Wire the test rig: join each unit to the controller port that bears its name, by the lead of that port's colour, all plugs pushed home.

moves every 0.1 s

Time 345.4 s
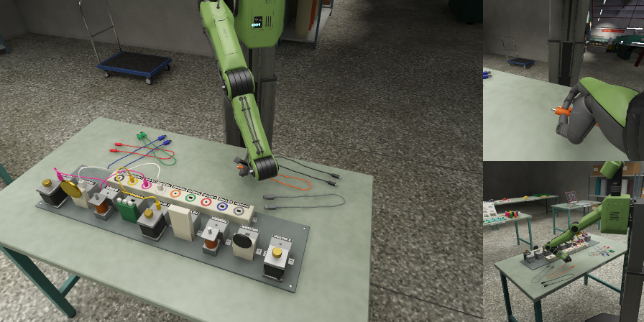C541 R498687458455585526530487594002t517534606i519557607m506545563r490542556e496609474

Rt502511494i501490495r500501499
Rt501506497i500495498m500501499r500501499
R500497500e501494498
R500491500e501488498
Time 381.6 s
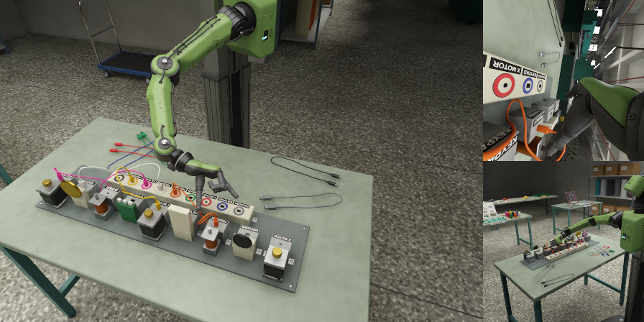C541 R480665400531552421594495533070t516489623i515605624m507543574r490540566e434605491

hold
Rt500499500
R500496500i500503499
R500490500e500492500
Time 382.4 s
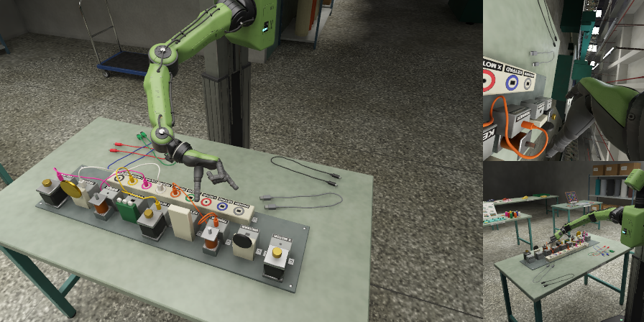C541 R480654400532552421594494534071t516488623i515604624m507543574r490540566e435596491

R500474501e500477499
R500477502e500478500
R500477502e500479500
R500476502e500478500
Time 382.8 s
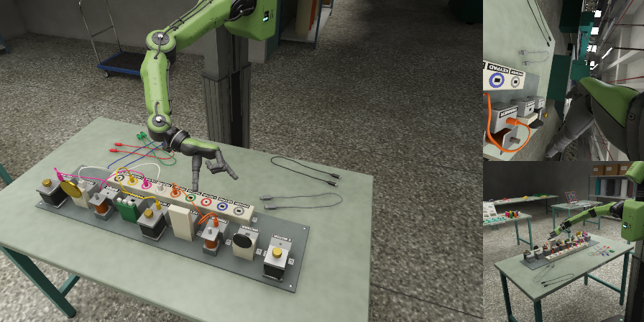C541 R480644400532553421594494534071t516488623i515604624m507543574r490540566e435586491

R500476501e500478500
R500478501e500479500
R500477502e500479500
R500477502e500479500
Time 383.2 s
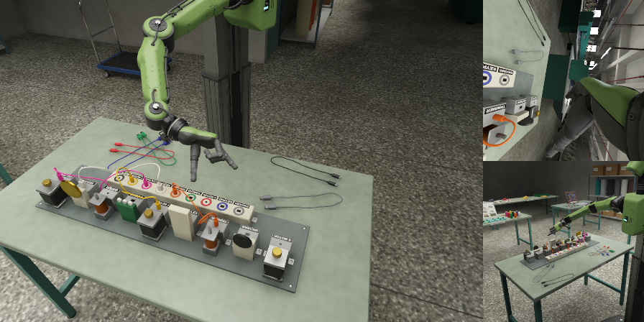C541 R480634400532553421594494534071t516488623i515604624m507543574r490540566e435576491

R500480501e500481501
R500487501e499486502
R500494501e500494501
hold
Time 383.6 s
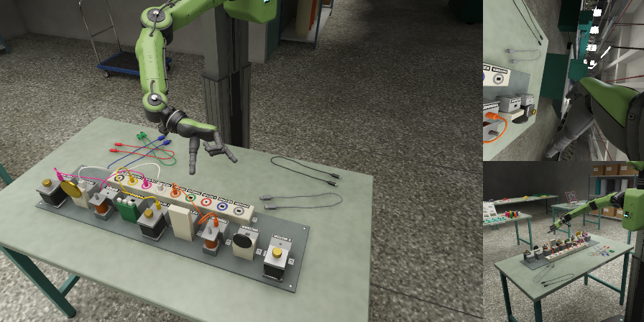C541 R480629400531552421594495533071t516488623i515604624m507543574r490540566e434570491

hold
hold
hold
hold
R503508498497503501500t499511501i500493501
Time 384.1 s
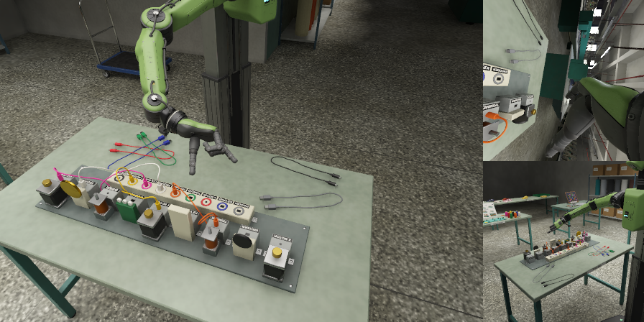C541 R480629400531552421594495533071t516488623i515604624m507543574r490540566e434570491

R507518496493508503500t499516501i500488501
R510525495491511505500t500515501i500488501
R511528496490513507500t500512500i500493499
R511528498491514508500t500513500i500492499
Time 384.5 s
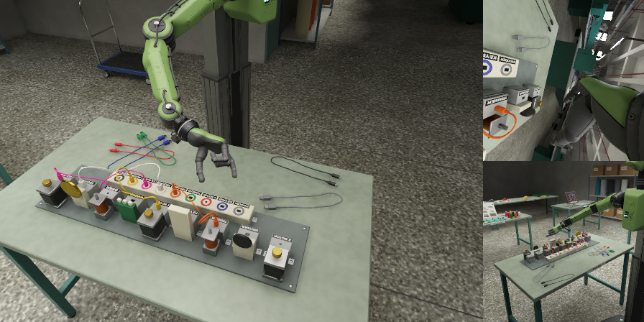C541 R483639398515544411598505519048t515504624i515591626m507543574r490540566e434579495

R511526499492515509500t500514500i500490500
R510523501494515510500t500512500i500488500
R509521503496514511500t500510500i500488500
R508519504498514512500t500508500i500488500
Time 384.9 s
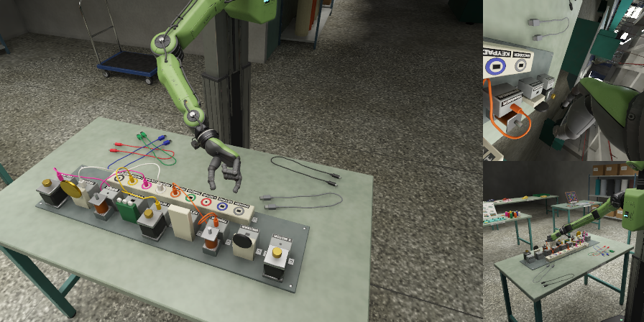C541 R486649398489535407598520496027t515519624i515578626m507543574r490540566e438592500

R507518505499515513500t500502499i500495499
R506516507502514514500t502519495i502480495m500500498r500500498
R506515509504514515500t501500500i500498500m499500500r500500501
R505514511506513515500t501515497i502483496m500500499r500500499
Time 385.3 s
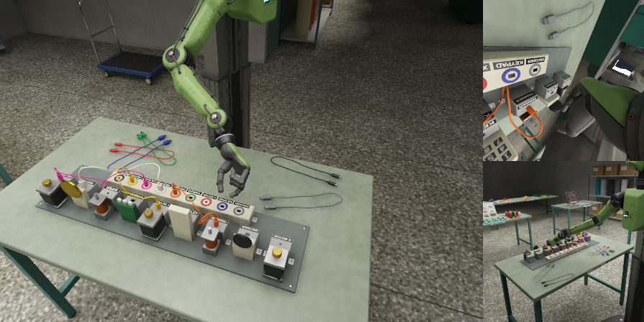C541 R487656400466532411590537479009t516530622i516564623m507543573r490540565e446603503

R505512513508512515500t499493502i499506502m500500501r500500501
R505512515511512517500i499505501
R505511517514511518500r500500501
R504510519516509518500t500496501
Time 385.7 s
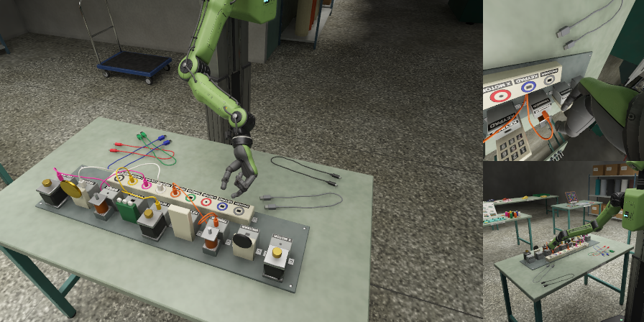C541 R489662407441532426571564472014t515526624i515567625m506543574r490540566e458612504

R504509521518507517500
R504508523521506517500
R504506524523504517500
R504506525524502516500
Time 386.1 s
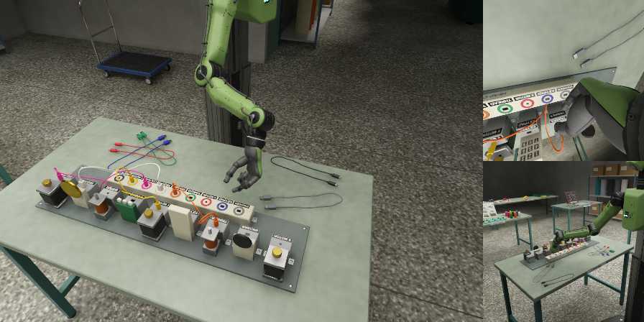C541 R490665418427535442549586490016t515525624i515568625m506543574r490540566e472616502

R504506525525501514500
R504506526526499513500
R504506526526497511500
R503507526526496510500
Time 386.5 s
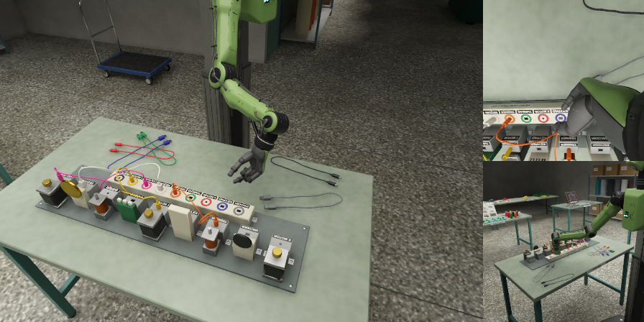C541 R492668429420540454531592525016t515525624i515568625m506543574r490540566e485616500

R503507526527495509500
R504508527527494507500
R504508527527494506500
R504509527527493505500
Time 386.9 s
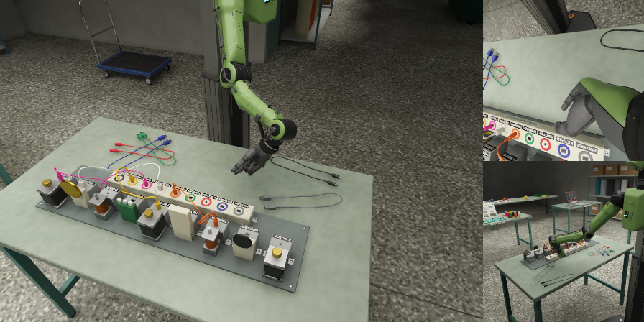C541 R493672441419547465517576562016t515525624i515568625m506543574r490540566e494614499

R504509527527492503500
R504510528527492502500
R504510528527492501500
R504511529527491499500
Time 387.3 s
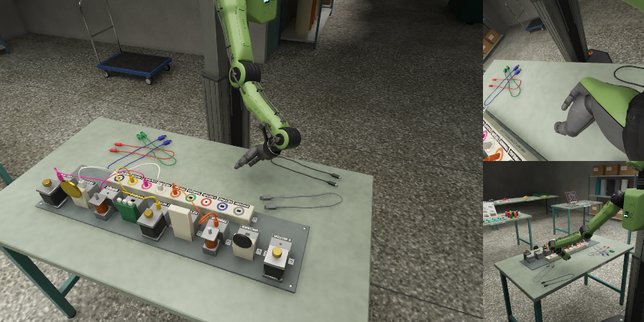C541 R495677454421557476505545589016t515525624i515568625m506543574r490540566e503613498

R503511529527491498500
R503511530527491497500
R503511530526491496500
R503509526522493495500
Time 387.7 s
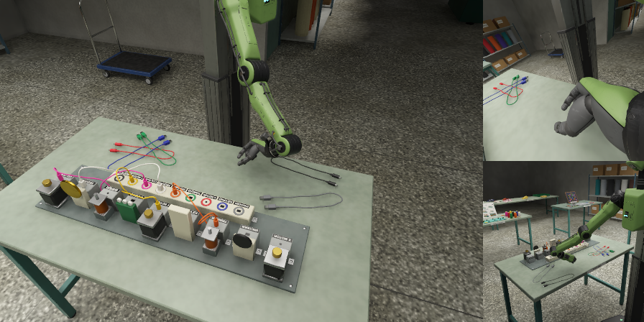C541 R497682467426567490493506600016t515525624i515568625m506543574r490540566e510611499

R502506521517495496500
R502503512509497498500
hold
hold
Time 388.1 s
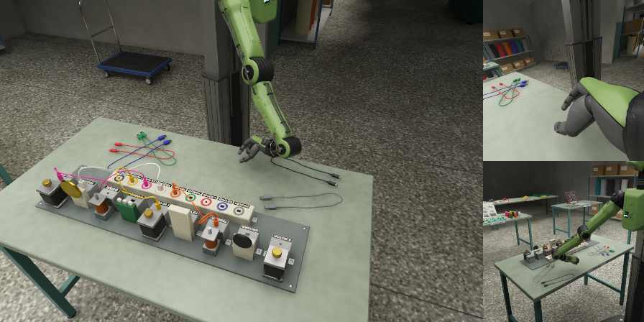C541 R497684474429571498488491599016t515525624i515568625m506543574r490540566e513610499

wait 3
R500499500
hold
hold
B500500501
B500500505
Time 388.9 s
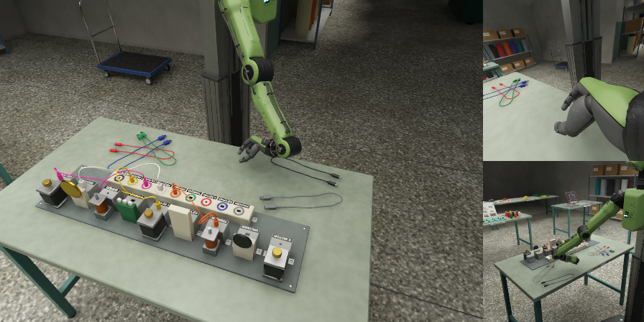C541 R498684473429570498488491599016t515525624i515568625m506543574r490540566e513610499

R500500500 B500500510
B500500510
B503500505
B510500498
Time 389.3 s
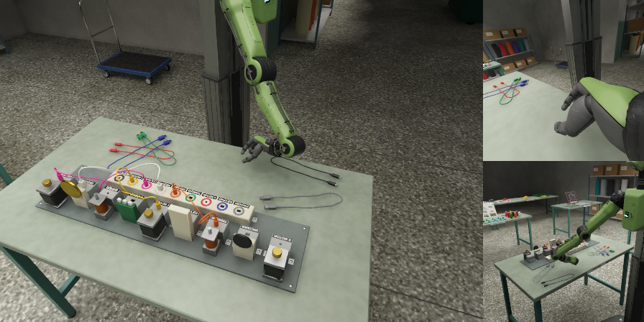C541 R500684473429570496486491599016t515525624i515568625m506543574r490540566e515610499

B521500492
B533500488
B543499485
B551499482
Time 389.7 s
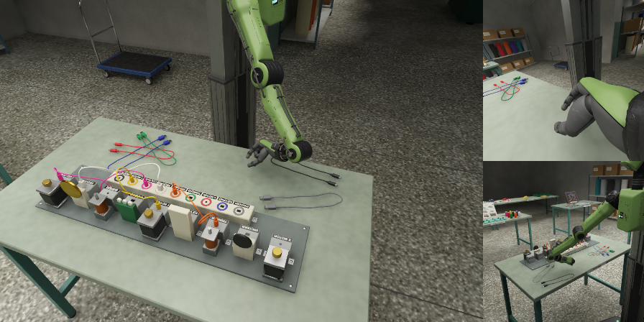C541 R507684465429571498489491599016t515525624i515568625m506543574r490540566e522610490

B558499481
B563499481
R500500499 B565499479
B566499478
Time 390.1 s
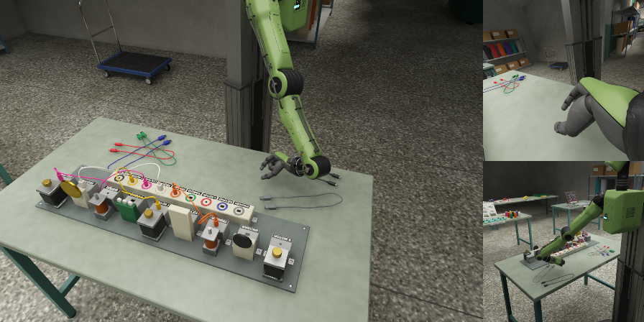C541 R519684448429570502495491599016t515525624i515568625m506543574r490540566e536610472

B565499478
B562499479
B557499481
B549499484
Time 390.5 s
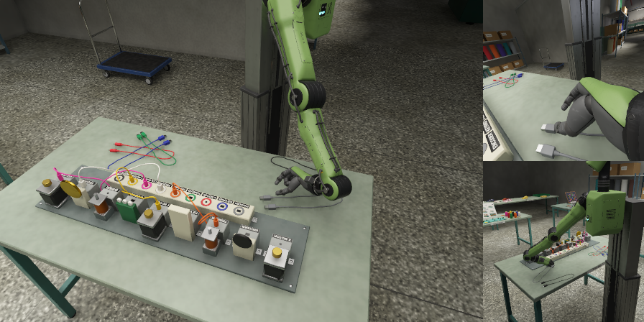C541 R531684429429570507501491600016t515525624i515568625m506543574r490540566e549610453

B541499487
B532499490
R499499502 B521500494
B510500498
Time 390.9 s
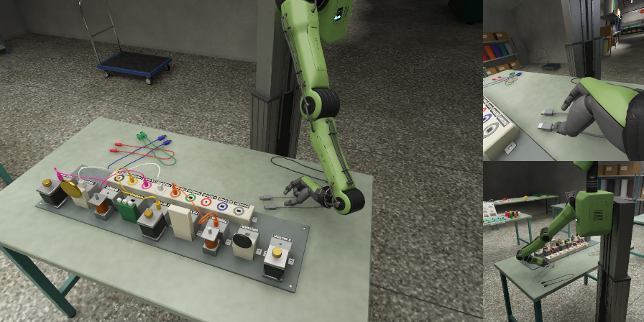C541 R536684419429570509504491599016t515525624i515568625m506543574r490540566e555610442

hold
hold
hold
hold
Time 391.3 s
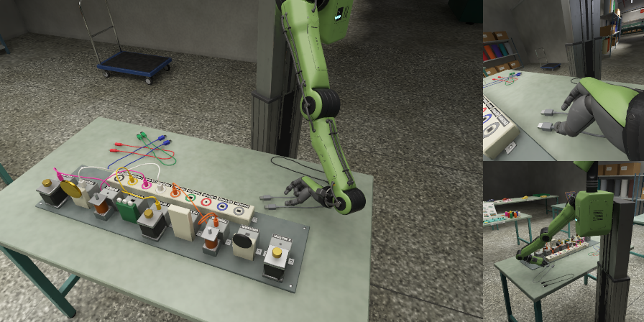C541 R536684419430570509504491600016t515525624i515568625m506543574r490540566e556610442

hold
R487508499496498501500
R475515499492495501500
R474517501493495499500
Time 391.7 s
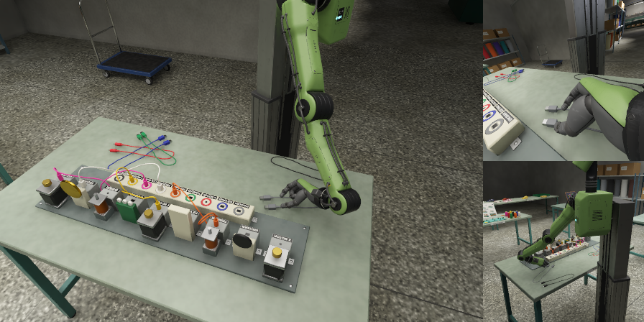C541 R533686419429570505502495600016t515525624i515568625m506543574r490540566e550615446

R482515501497495497500
R491513500499497497500
R497511500
R499508500500500498500
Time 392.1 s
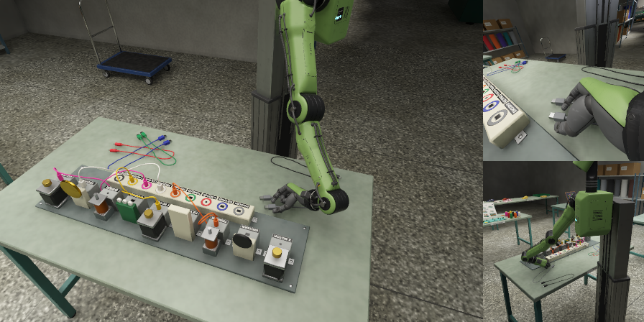C541 R526692419431572498497500600016t515525624i515568625m506543574r490540566e547617448

R500506500500500498500
hold
hold
Rt499504500i500498500
Rt499505500i500497500
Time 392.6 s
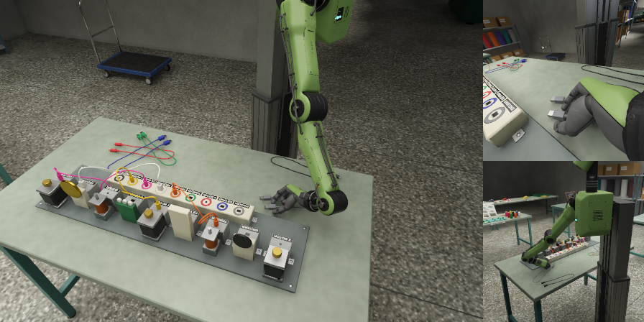C541 R526694419432574498497500600016t517525624i515568625m506543574r490540566e549615446

hold
Rt498505500i499496500
Rt498505500
Ri500496500
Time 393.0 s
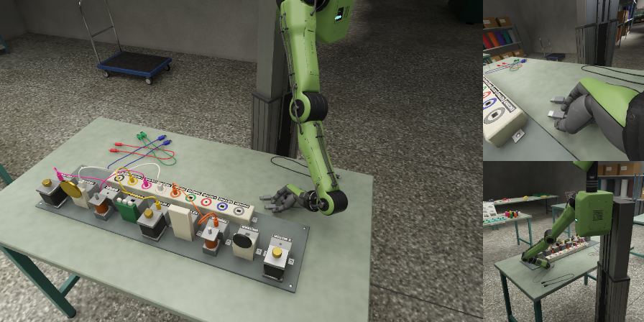C541 R526694419432573498497500600009t517530625i515566625m506543574r490540566e549615446

Rt498505500i500495500
Rt498505500i500495500
Rt498505500i500494500
Rt498506500i500494500
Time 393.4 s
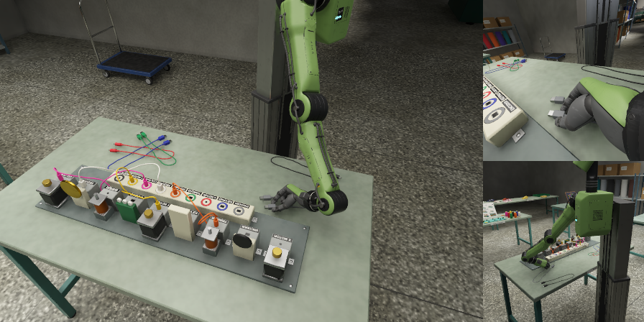C541 R526694419432573498497500600004t517534625i516563626m506543574r490540566e549615446

Rt498505498i500495498
Rt500513495i502488495m500500498r500500498
Rt500520492i503481493m500500497r500500497
Rt500522491i503480492
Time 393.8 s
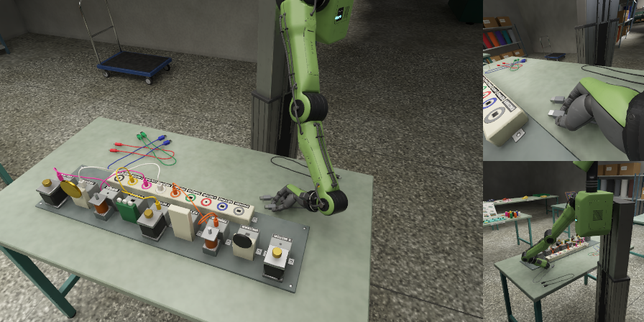C541 R526694418432574498497500600002t517536625i516561625m507543572r490540564e549615446

Rt500521492i503480493m500500497r500500497
Rm500500497r500500497
Rt501520492m500500497
Rm500500497r500500497
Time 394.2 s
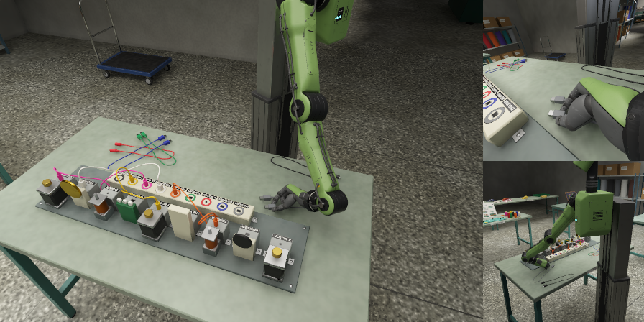C541 R526694419432574498497500600001t517536624i516561625m507543569r490540561e549615446

hold
R499501500m500500497r500501497
R499497500e499496501
R499488500m500500497r500501498e499488501
R500479500t500517494i502483494r500501498e498482502
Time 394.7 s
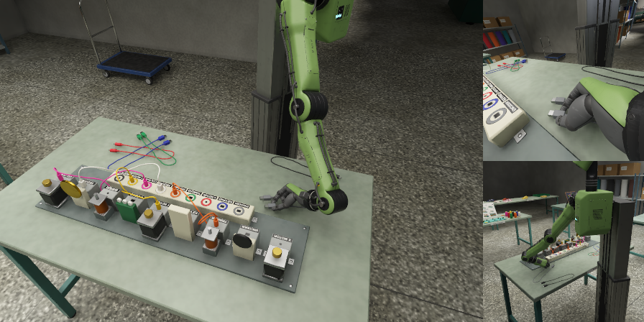C541 R526692418432574498496500600001t517536624i516561626m507544565r490541557e548613446

R500474501t500511496i502489496m500501498e497481504
R500473501t500509497i502490497r500501499e496481504
R500475501m500501499r500501499e498480502
R500480501i501490497e502477499
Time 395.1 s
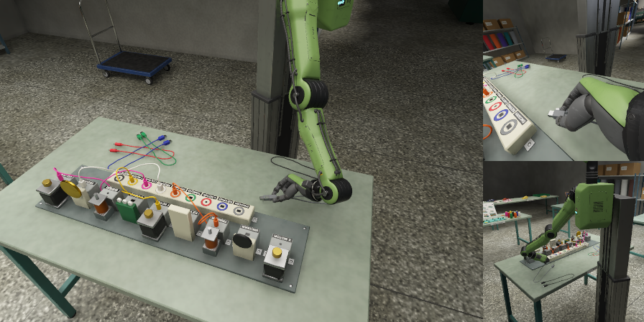C541 R526681418432573498496500600003t516536624i516562626m507545563r490543556e547604447

R500488501e504478496
Re503489497
hold
hold
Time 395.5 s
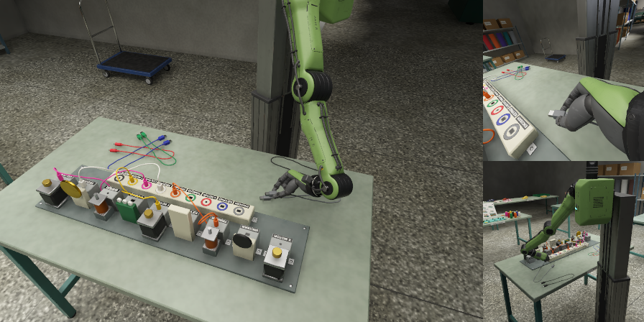C541 R526678419432574498497500600003t516536624i515562625m507545563r490543555e549598446

R500499499
hold
R500499498497501501500
R498498495491503504500
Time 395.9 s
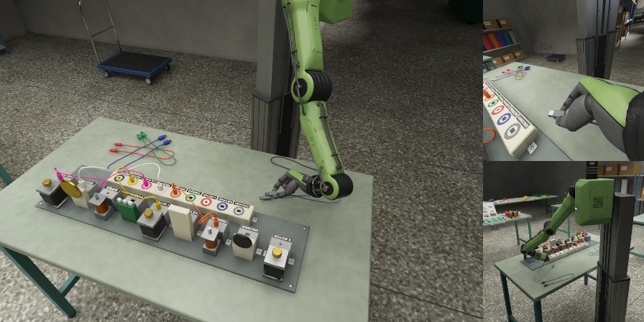C541 R526678418432573497497501600003t516536624i515562625m507545563r490543555e548599447

R496497492485506507500
R495495491479509509500
R495493490476510510500
R494493491474510508500
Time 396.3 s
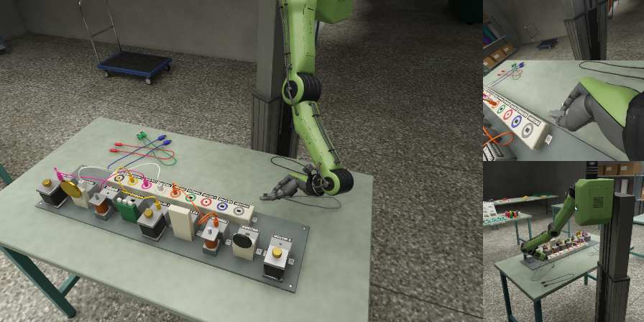C541 R524676414424563488505525597003t516536624i515562625m507545563r490543555e542603452

R494493492473510506500
R494492492473509504500t501510497i502489497
R494491491473508502500
R494492491472508500500t501512496i502487496
